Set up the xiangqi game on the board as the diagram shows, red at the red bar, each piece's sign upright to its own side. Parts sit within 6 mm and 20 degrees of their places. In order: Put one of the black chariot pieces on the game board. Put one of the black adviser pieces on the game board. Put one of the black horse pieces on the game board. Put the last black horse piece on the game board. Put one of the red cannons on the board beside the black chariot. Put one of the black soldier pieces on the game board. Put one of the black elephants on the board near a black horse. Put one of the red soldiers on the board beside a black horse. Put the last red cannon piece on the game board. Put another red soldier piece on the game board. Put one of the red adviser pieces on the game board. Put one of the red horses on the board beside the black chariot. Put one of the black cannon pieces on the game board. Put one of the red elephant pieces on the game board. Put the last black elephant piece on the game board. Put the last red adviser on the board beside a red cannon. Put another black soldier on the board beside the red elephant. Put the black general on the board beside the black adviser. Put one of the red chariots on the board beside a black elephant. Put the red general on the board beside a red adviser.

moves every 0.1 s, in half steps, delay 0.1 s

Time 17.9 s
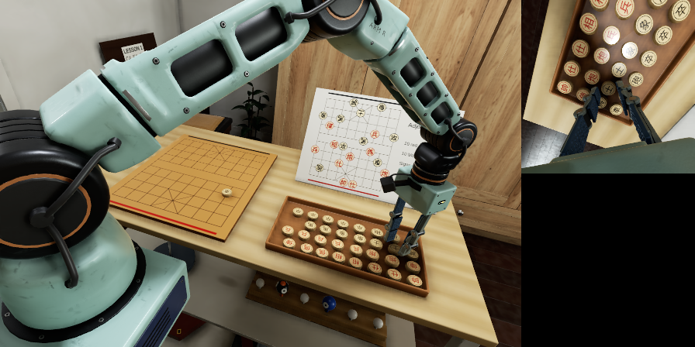C534 R588620370500600500461500592035e518502350

R499520499
R500506500
hold
hold
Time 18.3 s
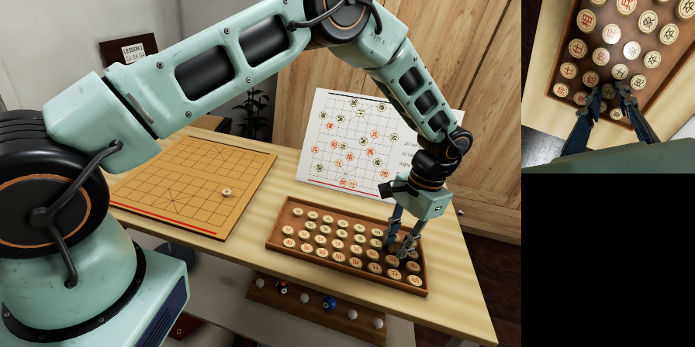C534 R588624370500600500461500592029e519504350

hold
hold
R500480500
R497458503
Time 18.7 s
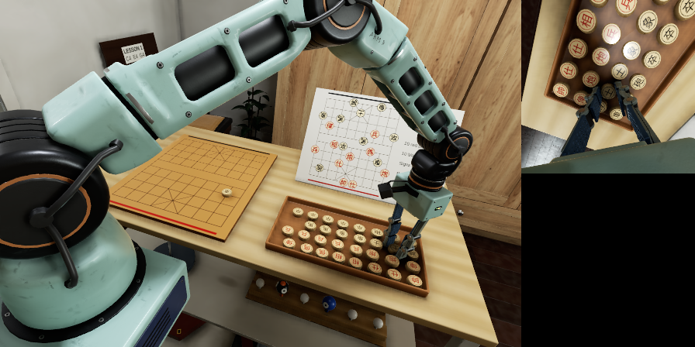C534 R588624370500600500461500592029e519504350

R480452517
R459458536
R437468559
R419478572
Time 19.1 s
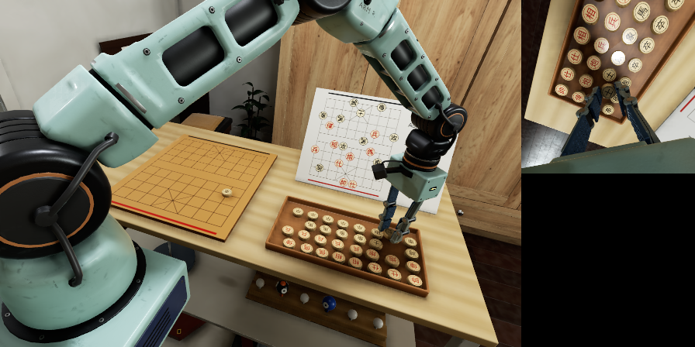C534 R582614375501600500461500592029e514497351

R409488580
R407492586e437480543
R404494586e436484542
R407496583e440488537
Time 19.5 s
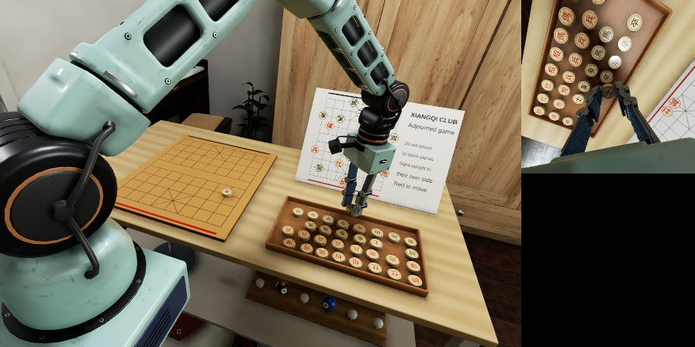C534 R562611393501600500461500592029e500490360

R405496584501502501500
R404496589
R404498586
R404500586
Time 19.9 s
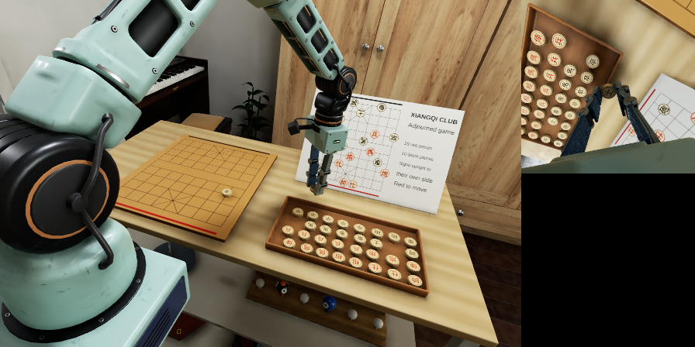C534 R541610412500600500462500592029e487488367

R404502586
R404502586
R407502583
R405502584501502501500
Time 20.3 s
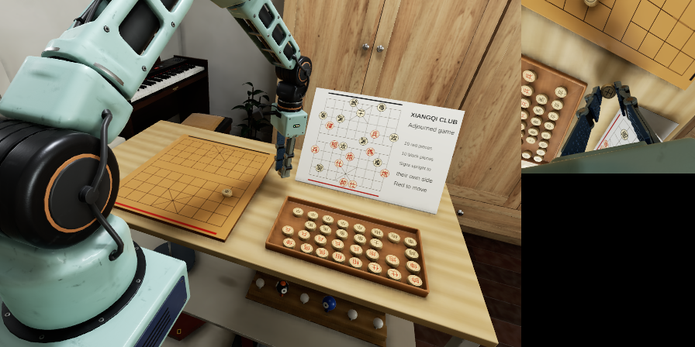C534 R519611430500600500462500592029e475490374

R405504584
R406504587
R403506587
R404508586
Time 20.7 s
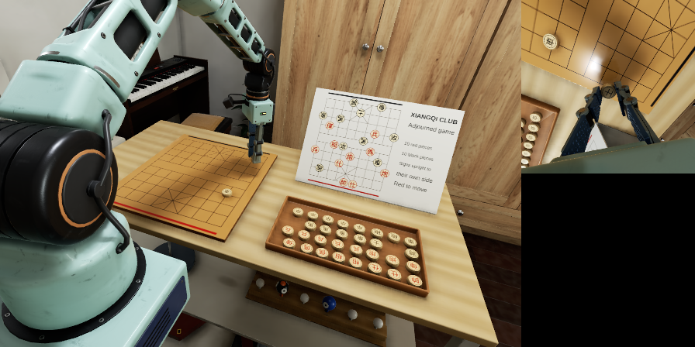C534 R501611447500600500463500593029e464496381

R405512584
R408516584
R422520572
R435524557501502501500
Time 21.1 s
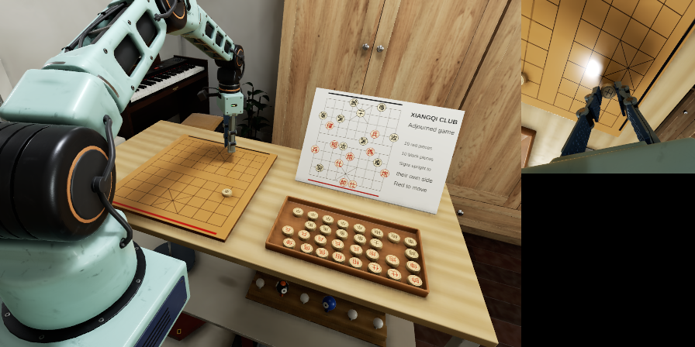C534 R477614467500600499463501593029e455510388

R457532539
R476534524
R491522510
R497506503
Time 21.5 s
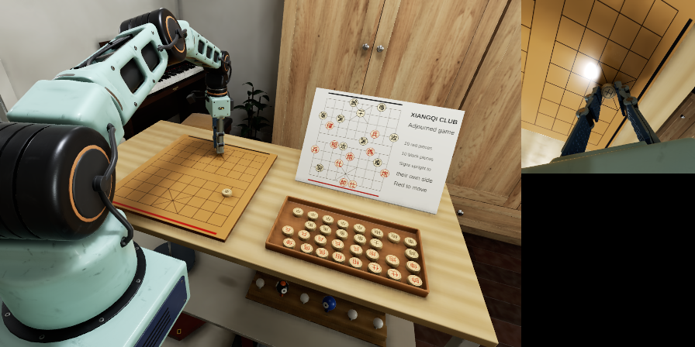C534 R469621475500600499463500593029e453524392

hold
hold
R503508500
R504514501500500500510
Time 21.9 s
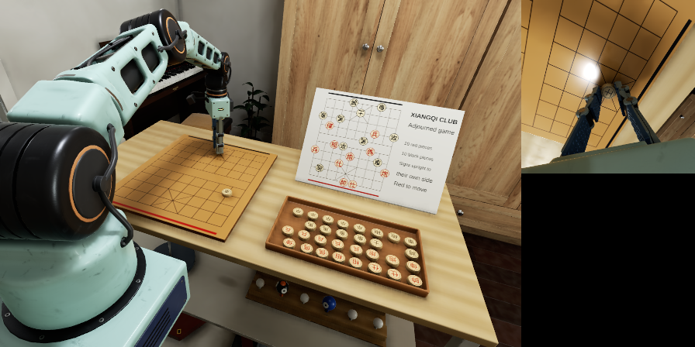C534 R469621475500600500463500593029e453525392

R504510501500500500506
hold
R500500500
hold
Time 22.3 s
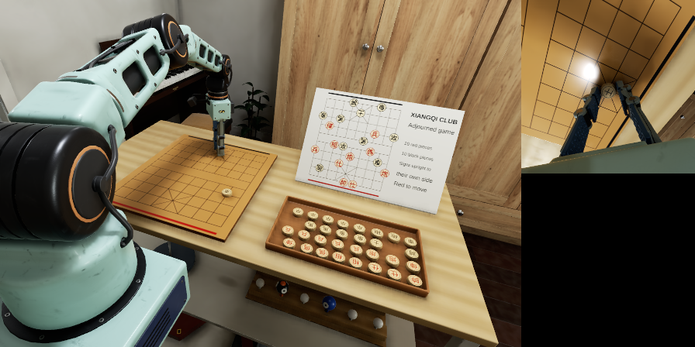C534 R469623475500600500463500593035e454526393

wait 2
R500478500
R503458497
R515448481
R530456460
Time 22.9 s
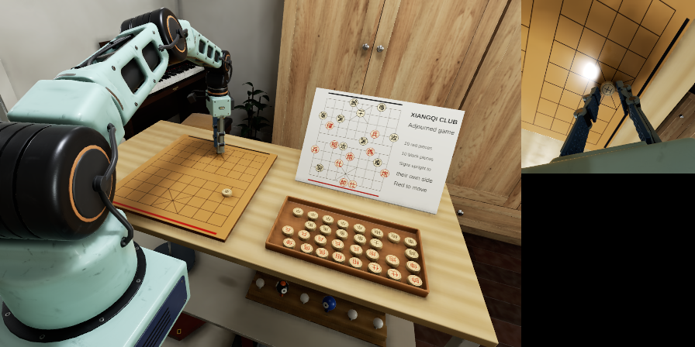C534 R469618475500600500463500593035e453523392

R550466438499498499500
R566476417e505412467
R574484405e512416463
R573490404500498500500e522430463
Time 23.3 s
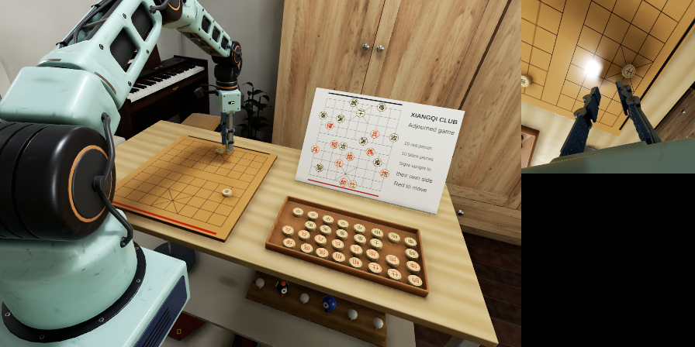C534 R480611462500600500463500593035e454504386

R577496399
R577496399
R575498401497498500500
R575500401
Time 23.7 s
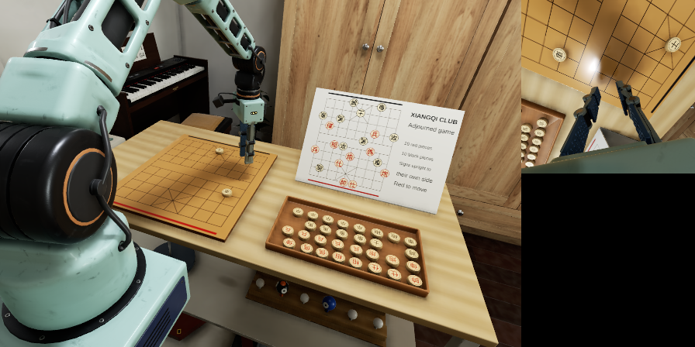C534 R497609440500600501462499592035e460489377

R574500402
R577502399
R575504404497498500500
R577506402
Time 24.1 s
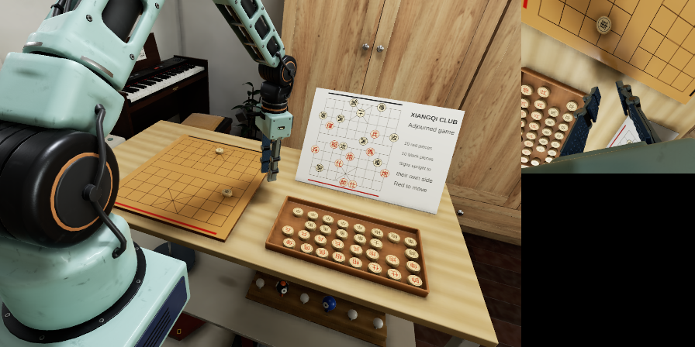C534 R514609418500600501461499592035e470481369

R575508401499498499500
R573512404
R565518416
R552524433
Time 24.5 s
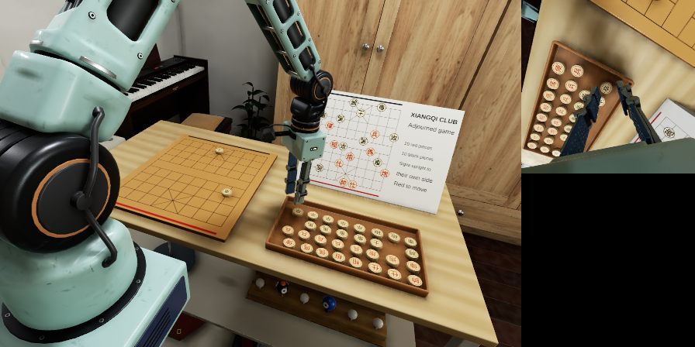C534 R530611397500600500459500591035e481478361

R533532454499498499500
R520534475
R508522491
R503506497500500500500
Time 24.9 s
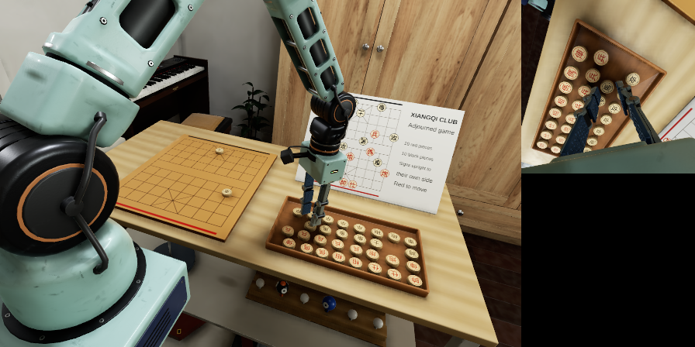C534 R539618386500600500458500591035e490481359

hold
hold
R499508501
R499516501
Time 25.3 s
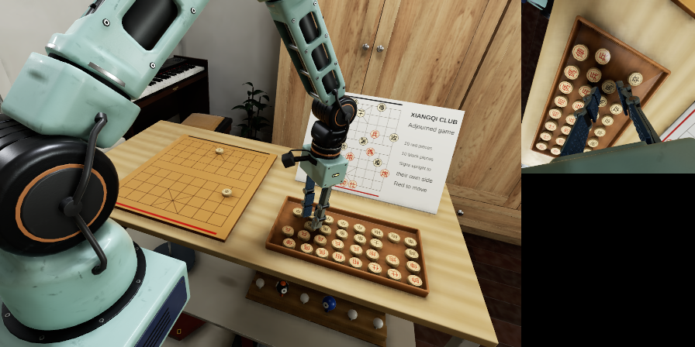C534 R539618386500600500458500591035e490481359

R499524501
R500526500500500500465
R500518500
R500508500
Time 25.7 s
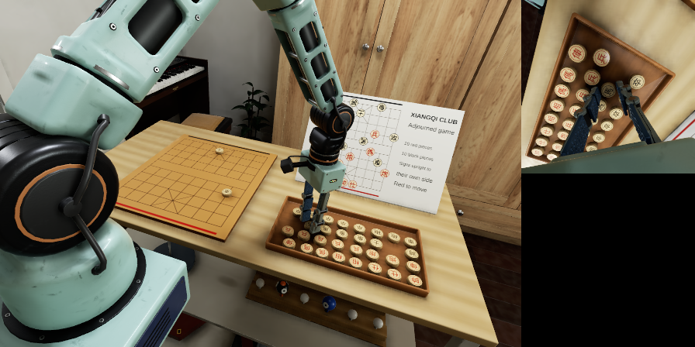C534 R539623386500600500458500591032e492484361

hold
hold
R500482500
R497462503
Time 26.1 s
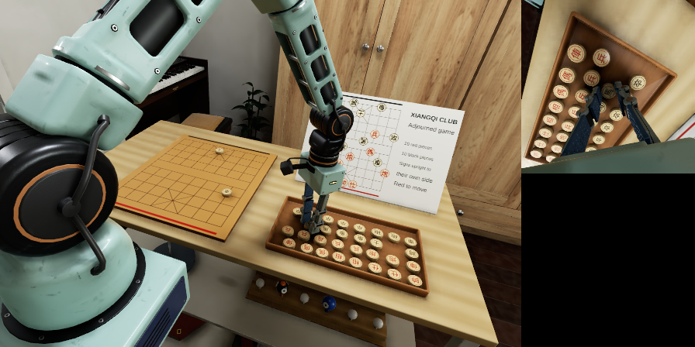C534 R539624386500600500458500591028e492484361

R481450515500502500500
R461452532
R435464552500502500500
R415478568499504501500
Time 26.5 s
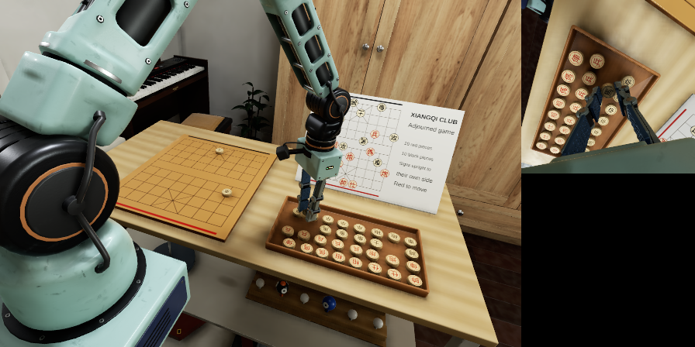C534 R535614390500600500459500591028e486478359

R404488578497504500500
R398492583500504500500
R401496580500504500500
R400500582501506501500
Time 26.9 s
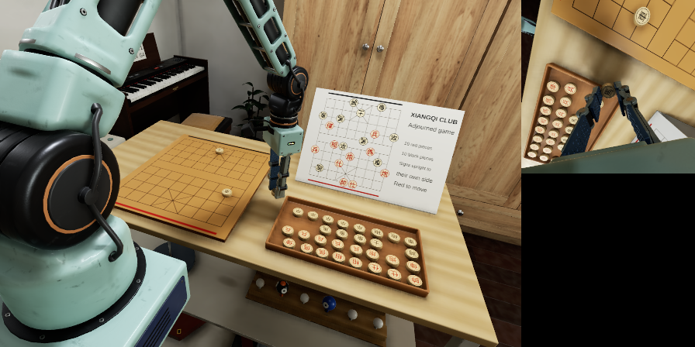C534 R517611404501600499461501592028e471477364

R400502582
R400504582501504501500e435522530
R400508582501506501500e435530533
R400512582e442534531
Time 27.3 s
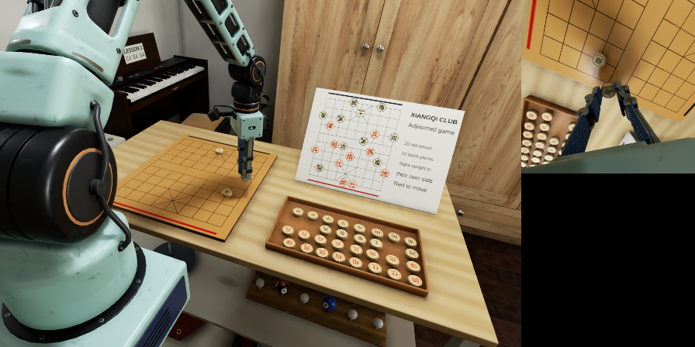C534 R492611424500600500465500594028e457481371

R413518570501504499500e455534527
R429526555e467536524
R454534537501502501500e480534522
R478536518
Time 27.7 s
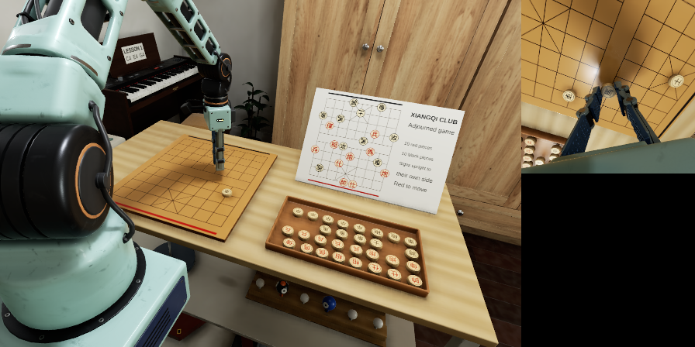C534 R472615439501600499468501595028e446489378

R491532508
R497524503501500501510
R501512501501500501507
hold
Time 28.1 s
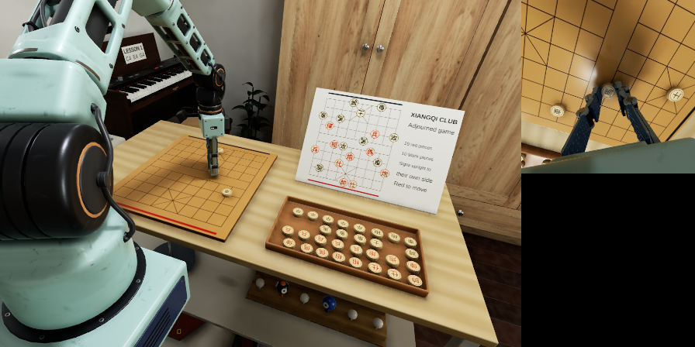C534 R469622442500600499469501595031e445494381

hold
hold
hold
R500478500
R503458497
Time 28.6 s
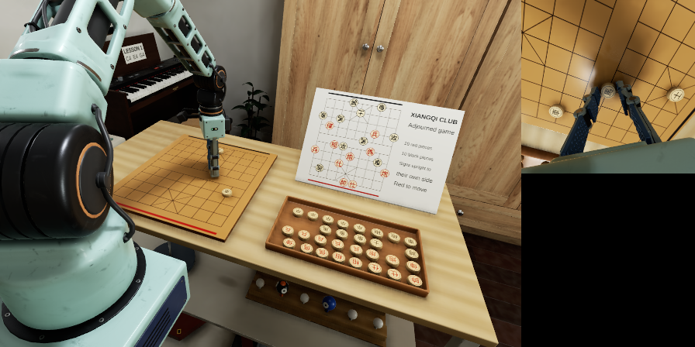C534 R469622442500600500469500595036e445494381

R518448486
R539454471499498499500
R565466451499496499500
R586478437500496500500
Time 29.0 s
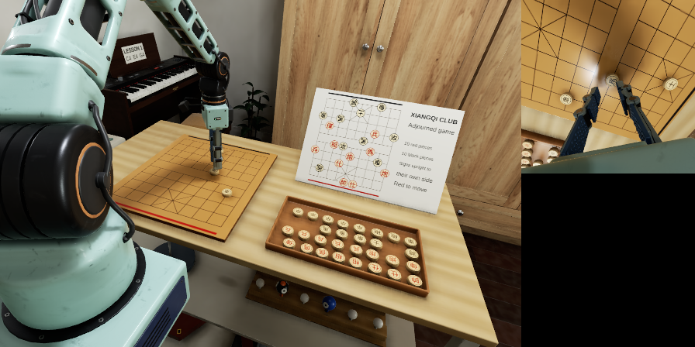C534 R473612438500600500468500595036e447487376

R594488431500496500500
R597492428499494501500
R598496427497494500500
R599498425499494499500
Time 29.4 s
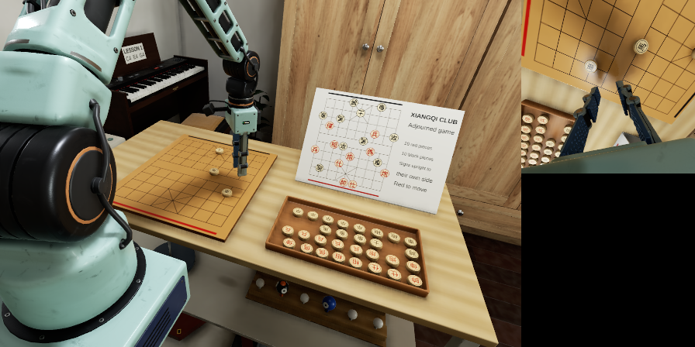C534 R493609424500600500464500593036e458480370

R601500424
R599500425500496500500
R601504424500494500500
R597506428499494499500
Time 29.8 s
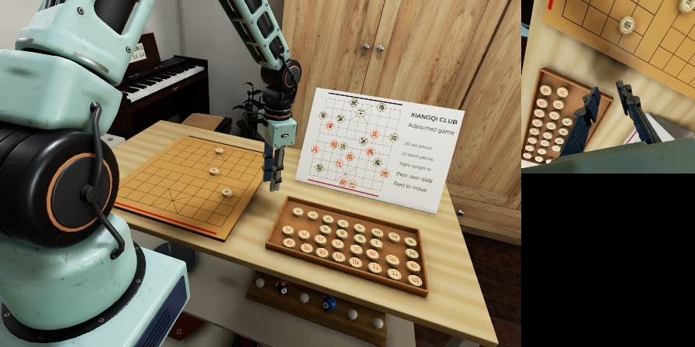C534 R516609407500600500461500592036e472477364

R598510427499494499500
R598514427499494499500e561516482
R584520439500496500500e553520489
R565526451500496500500e548522492
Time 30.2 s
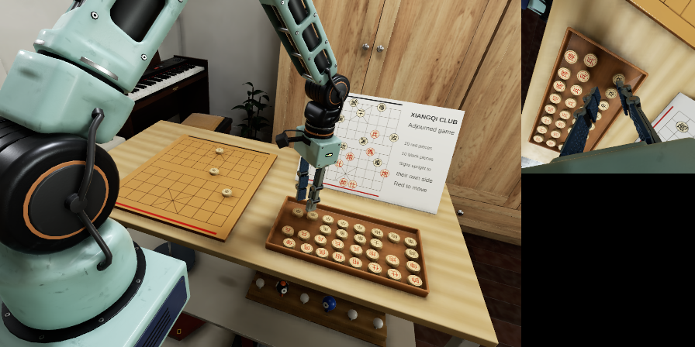C534 R538611391500600500457500590036e486478359

R542534468e538524496
R524536482
R508522494
R501508499
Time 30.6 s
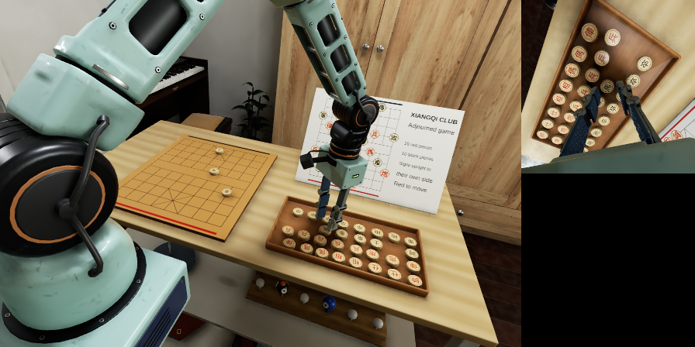C534 R548618384499600500455500589036e495484358

R500500500
hold
R500502500
R500518500
R500534500500498500465
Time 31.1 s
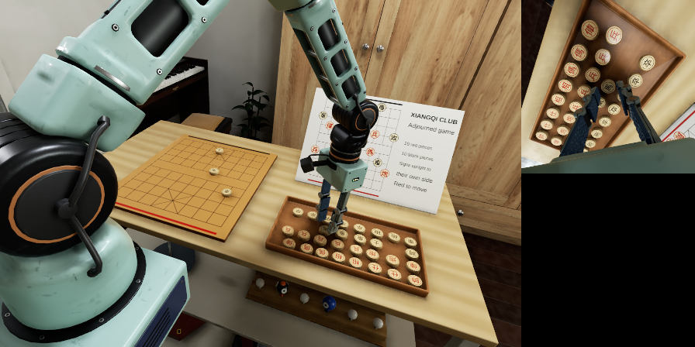C534 R549619383500600500455500589036e496484358

R500526500
R500510500
hold
hold
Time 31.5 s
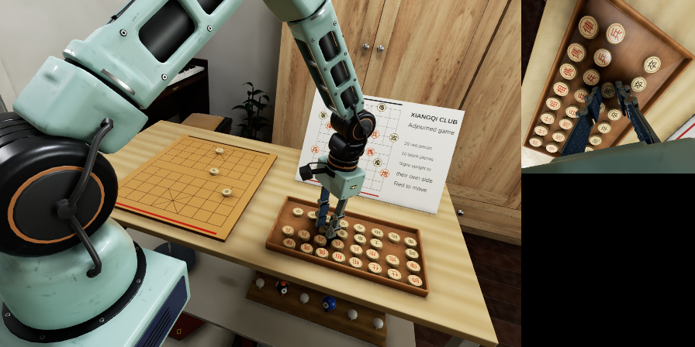C534 R549624383500600500454500589030e498487360

hold
hold
R500480500
R497460503
